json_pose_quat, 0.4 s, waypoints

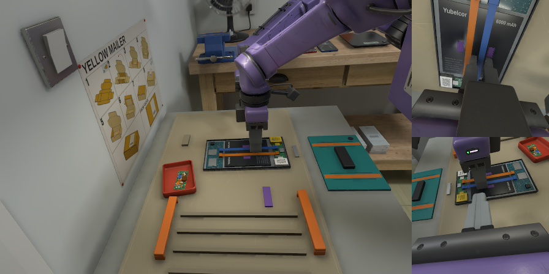R 494 -116 90, -2 89 -45, 100 2 0, 0. L 494 -13 35, 0 0 -100, 3 -100 0, 14. Base. Camera 522 568 449, 14 -82 -55, -99 -10 -10
{"right": {"position": [0.494, -0.116, 0.090], "rotation": [0.373, -0.595, -0.610, -0.366], "gripper": 0.000}, "left": {"position": [0.494, -0.013, 0.035], "rotation": [0.002, -1.000, -0.016, -0.001], "gripper": 0.014}, "base": [0.000, 0.000, 0.000]}

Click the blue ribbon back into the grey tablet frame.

{"left": {"position": [0.494, -0.013, 0.039], "rotation": [0.000, -1.000, -0.016, -0.001]}}
